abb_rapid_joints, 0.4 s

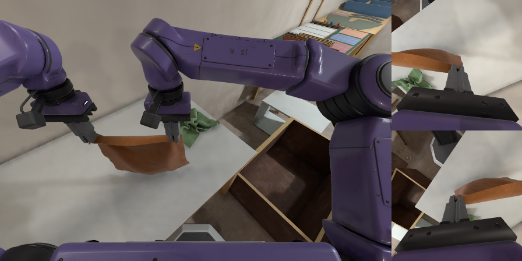R joints 120 10 90 93 88 116 -135, 359 59 1108, -11 0 -99, 0 100 0, 5. L joints 155 69 52 120 -7 -133 97, 358 289 1108, -11 0 -99, -1 100 0, 5. Torso joints 718. Base. Head 0 52. Camera 125 0 1427, 62 0 -78, 0 -100 0
T_ROB_R: MoveAbsJ [120.3,10.3,89.9,93.1,87.9,116.0,-134.6], vmax, fine, tool0;
T_ROB_R: g_MoveTo 5.1;
T_ROB_L: MoveAbsJ [155.0,69.2,51.9,120.4,-6.7,-132.8,97.0], vmax, fine, tool0;
T_ROB_L: g_MoveTo 4.7;
Set_torso [717.6];
Set_base [0.0,0.0,0.0];
Set_head [-0.1,51.6];

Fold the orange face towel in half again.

T_ROB_R: MoveAbsJ [111.6,11.0,89.5,97.2,91.2,112.5,-130.2], vmax, fine, tool0;
T_ROB_R: g_MoveTo 6.9;
T_ROB_L: MoveAbsJ [150.9,72.0,47.3,125.1,-6.1,-132.8,98.7], vmax, fine, tool0;
T_ROB_L: g_MoveTo 6.3;
Set_base [0.1,0.0,0.0];
Set_head [0.0,51.6];
